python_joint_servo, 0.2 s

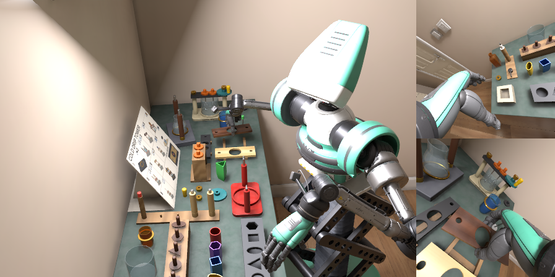R joints -42 24 58 133 17 -102 79, 147 -584 84, 0 0 -100, -28 -96 0, 61, tips 15 8 124, 23 84 126, 6 84 125, -10 42 57, -22 41 51. L joints 36 68 4 117 68 -94 24, 471 371 309, 0 0 -100, -100 0 0, 96, tips 15 12 123, 21 -106 124, 4 -106 125, -12 -107 122, -28 -104 102. Torso joints 229. Base. Camera 940 1066 1226, -31 -78 -54, -91 42 -8
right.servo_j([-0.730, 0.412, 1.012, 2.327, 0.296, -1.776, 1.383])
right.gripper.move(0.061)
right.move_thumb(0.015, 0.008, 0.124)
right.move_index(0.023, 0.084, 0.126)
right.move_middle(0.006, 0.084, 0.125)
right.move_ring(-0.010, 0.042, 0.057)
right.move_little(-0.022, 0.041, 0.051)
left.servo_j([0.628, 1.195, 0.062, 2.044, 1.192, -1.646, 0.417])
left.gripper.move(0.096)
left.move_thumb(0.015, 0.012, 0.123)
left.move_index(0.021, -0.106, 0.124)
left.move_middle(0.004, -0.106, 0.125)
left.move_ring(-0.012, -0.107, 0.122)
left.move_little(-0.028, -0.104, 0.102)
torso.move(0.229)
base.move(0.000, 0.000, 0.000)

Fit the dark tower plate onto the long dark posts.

right.servo_j([-0.750, 0.465, 1.164, 2.306, 0.435, -1.733, 1.194])
right.gripper.move(0.046)
right.move_thumb(0.016, 0.030, 0.122)
right.move_index(0.023, 0.074, 0.124)
right.move_middle(0.006, 0.072, 0.123)
right.move_ring(-0.010, 0.043, 0.056)
right.move_little(-0.021, 0.041, 0.051)
left.servo_j([0.623, 1.193, 0.062, 2.044, 1.189, -1.643, 0.416])
torso.move(0.230)
